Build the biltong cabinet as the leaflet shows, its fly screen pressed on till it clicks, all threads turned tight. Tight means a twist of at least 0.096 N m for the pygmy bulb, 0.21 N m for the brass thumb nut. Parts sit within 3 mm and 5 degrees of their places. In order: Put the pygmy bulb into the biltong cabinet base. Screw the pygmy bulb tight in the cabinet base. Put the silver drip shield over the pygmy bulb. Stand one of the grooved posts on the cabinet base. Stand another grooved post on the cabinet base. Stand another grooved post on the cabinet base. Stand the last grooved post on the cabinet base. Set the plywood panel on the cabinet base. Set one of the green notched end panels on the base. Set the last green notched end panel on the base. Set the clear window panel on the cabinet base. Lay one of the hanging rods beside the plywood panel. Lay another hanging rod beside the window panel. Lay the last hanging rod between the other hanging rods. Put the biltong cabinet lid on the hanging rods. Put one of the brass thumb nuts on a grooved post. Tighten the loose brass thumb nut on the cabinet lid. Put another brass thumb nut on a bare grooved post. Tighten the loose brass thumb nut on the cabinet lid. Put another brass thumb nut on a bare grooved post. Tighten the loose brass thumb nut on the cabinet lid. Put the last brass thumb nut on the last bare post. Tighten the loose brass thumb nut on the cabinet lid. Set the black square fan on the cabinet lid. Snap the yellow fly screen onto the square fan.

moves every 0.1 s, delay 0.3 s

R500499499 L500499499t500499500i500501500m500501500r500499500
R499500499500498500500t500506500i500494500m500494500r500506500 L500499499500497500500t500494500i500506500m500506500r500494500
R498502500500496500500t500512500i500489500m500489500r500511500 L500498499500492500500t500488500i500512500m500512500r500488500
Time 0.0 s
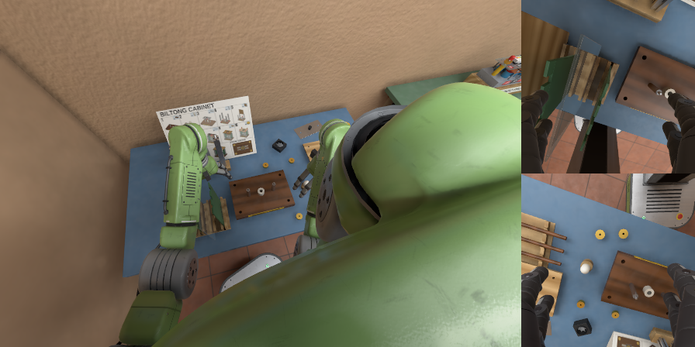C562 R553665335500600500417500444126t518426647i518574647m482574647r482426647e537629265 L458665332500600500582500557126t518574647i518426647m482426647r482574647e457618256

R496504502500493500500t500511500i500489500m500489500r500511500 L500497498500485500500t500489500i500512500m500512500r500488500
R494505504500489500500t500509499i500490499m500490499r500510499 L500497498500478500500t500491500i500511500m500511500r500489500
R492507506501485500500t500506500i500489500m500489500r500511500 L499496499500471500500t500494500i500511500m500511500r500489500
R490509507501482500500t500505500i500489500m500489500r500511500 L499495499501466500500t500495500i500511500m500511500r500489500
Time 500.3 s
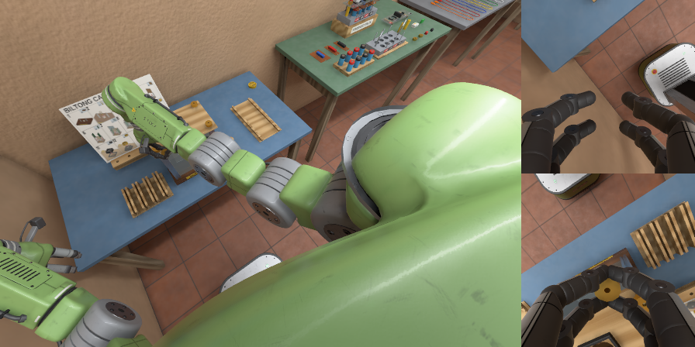C562 R416653358500600499400500490000t519496645i518505645m482506645r482494646e481597314 L370652264500600500600500498028t519522647i518478646m482478647r482521646e435613230

hold
R502499500500500500500
Ri500487494
hold
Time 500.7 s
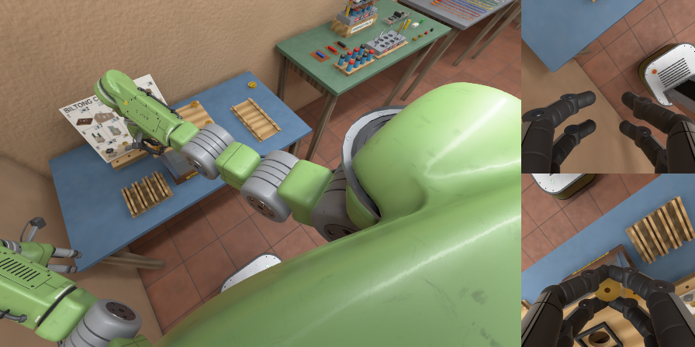C562 R413650359500600500400500492000t519496645i518505646m482506645r482494646e478592316 L370652264500600500600500498028t519522647i518478646m482478647r482521646e435613230

R502498499
L502498499
L503496499
hold
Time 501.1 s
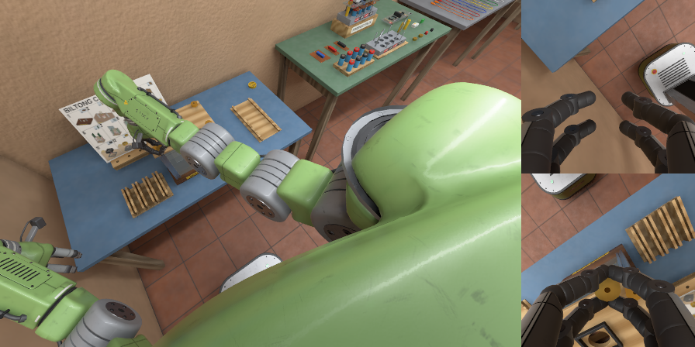C562 R413650359500600500400500492000t519496645i518505646m482506646r482494646e478592316 L370652264500600500600500498028t519522647i518478646m482478647r482521646e435613230

L502498500
hold
hold
B502500500
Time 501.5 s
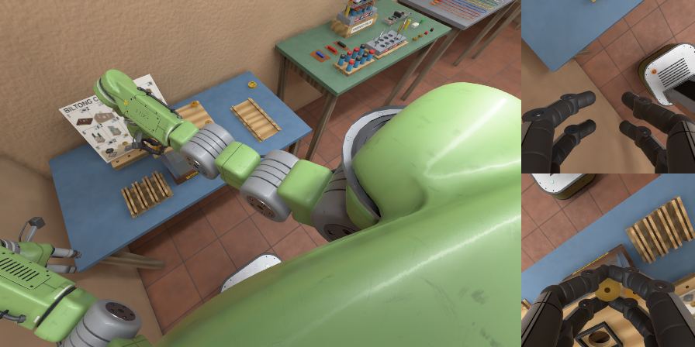C562 R413650359500600500400500492000t519496645i518505646m482506646r482494646e477592316 L370652264500600500600500498028t519522647i518478646m482478647r482521646e435613230

B508500500
B517499500
B526499500
B534498500
L499500504 B541498500
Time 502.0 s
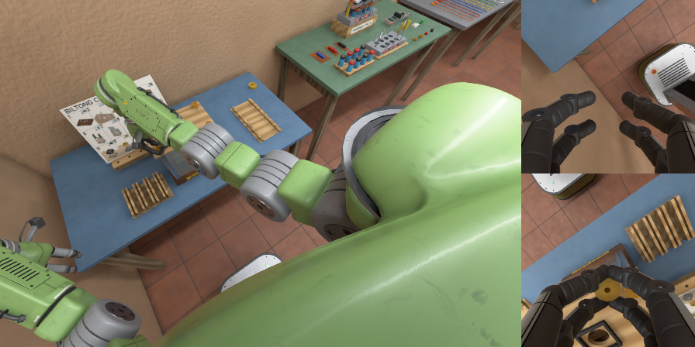C561 R413650360500600500400500492000t519496645i518505646m482506646r482494646e477592316 L370651265500600500600500498028t519522647i518478646m482478647r482521646e435613230

B546498500
B549498499
Rt499508496i500485493m500486493r500515493 B550497499
Rt499509495i500484491m500484492r500517491 B550497500
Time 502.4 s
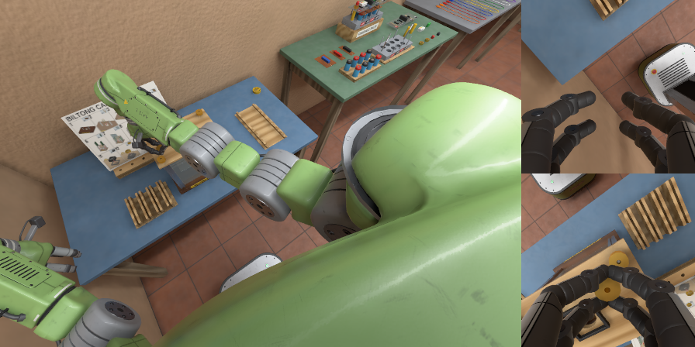C562 R413650360500600500400500492000t519496645i518505646m482506646r482494646e478592314 L370652265500600500600500498028t519522647i518478646m482478647r482521646e436613228

Rt499511494i500482490m500482491r500519490 B548498500
B544498500
Rm500483491 B538498499
Rt499508496i500485493m500486493r500516492 B531498500
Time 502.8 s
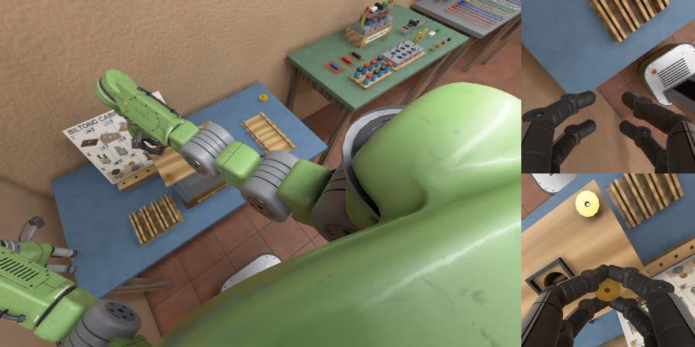C562 R413650359500600500400500492000t519496645i518504645m482506645r482494646e479592313 L370652264500600500600500498028t519522647i518478646m482478647r482521646e437613227

Rt499506497i500488495m500489495r500514494 B524499500
Rt499507497i500487494m500488494 B516499500
Rt499508496i500485492m500486493r500517492
Rt499510495i500483491m500483492r500519491
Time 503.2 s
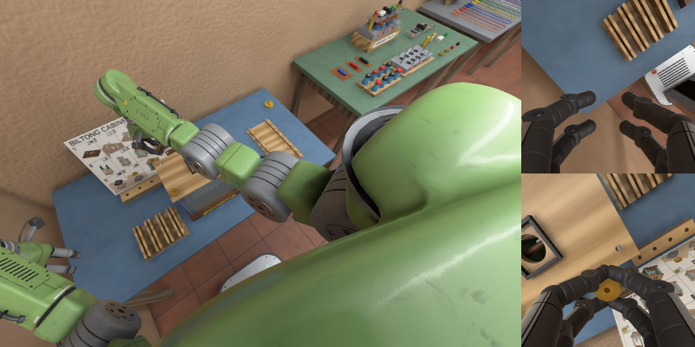C562 R414650359500600500400500492000t519496645i518504645m482505645r482493646e479592313 L371652263500600500600500498028t519522647i518478646m482478647r482521646e437612227

Rt499511494i500482490m500483491r500520490
hold
hold
hold
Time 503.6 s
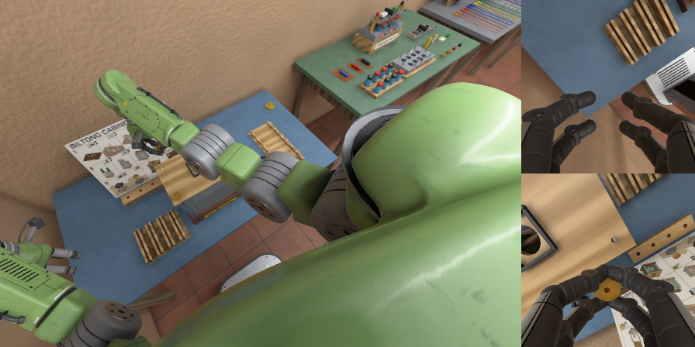C562 R413650359500600500400500492000t519496645i518504646m482505646r482493646e478592315 L370651263500600500600500498028t519522647i518478646m482478647r482521646e436612229

hold
hold
hold
hold
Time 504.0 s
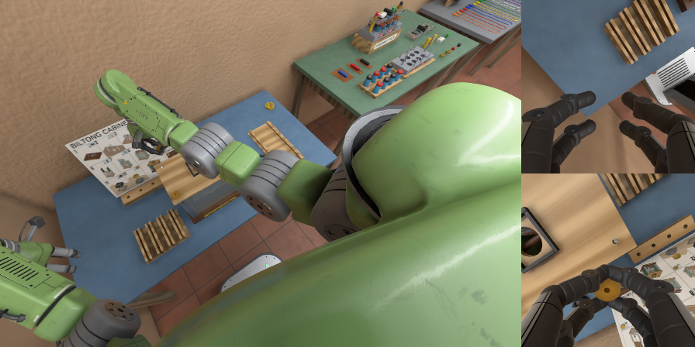C562 R413650360500600500400500492000t519497645i518504645m482505646r482493646e477592316 L370652264500600500600500498028t519522647i518478646m482478647r482521646e435613230

hold
R498506499
R494513500500499500500
R493514499
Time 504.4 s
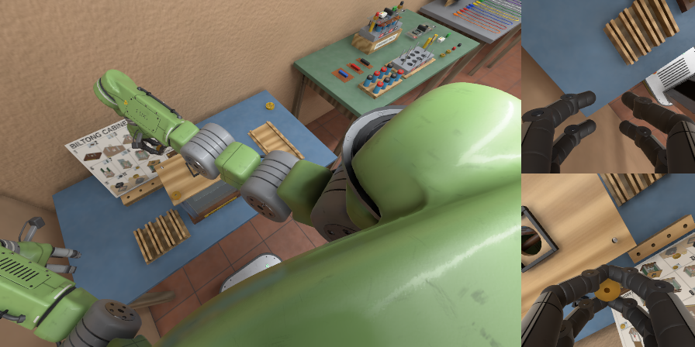C562 R413650359500600500400500492000t519497645i518504645m482505646r482493646e477592316 L370651264500600500600500498028t519522647i518478646m482478647r482521646e435613230

R495510499
R499505499
hold
Rt499506497i500488494m500488494r500514493
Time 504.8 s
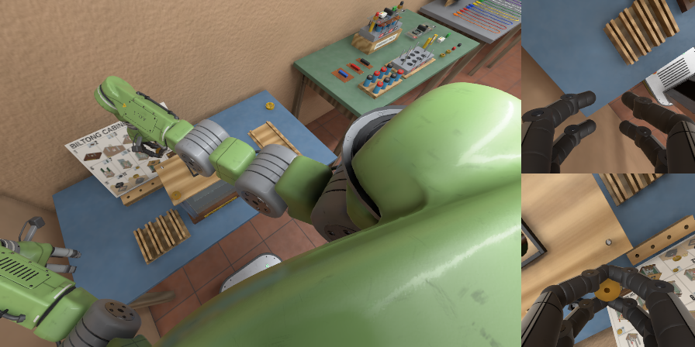C562 R410655359500600500400500491000t519497645i518504645m482505646r482493646e475590316 L370652264500600500600500498028t519522647i518478646m482478647r482521646e435613230

hold
hold
hold
R503499499
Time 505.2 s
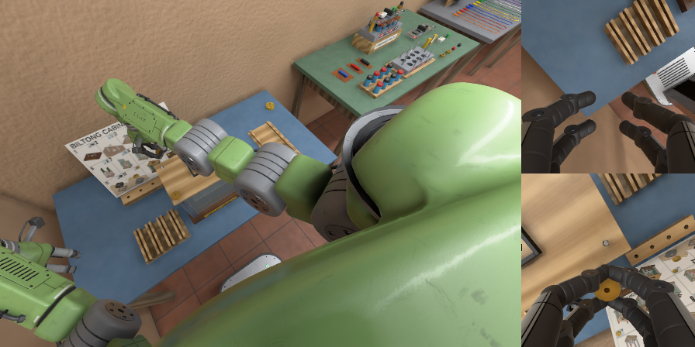C562 R410656359500600500400500491000t519496645i518504645m482505646r482493646e475590316 L370651264500600500600500498028t519522647i518478646m482478647r482521646e435613230

R504498499
hold
hold
hold
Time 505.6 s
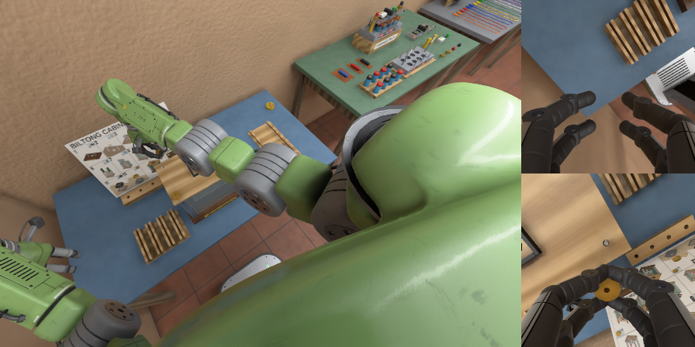C562 R410656359500600500400500491000t519496645i518504645m482505646r482493646e475590316 L370652264500600500600500498028t519522647i518478646m482478647r482521646e436613230

hold
R503500492500499500500
R503500484
R503500477
R503500475
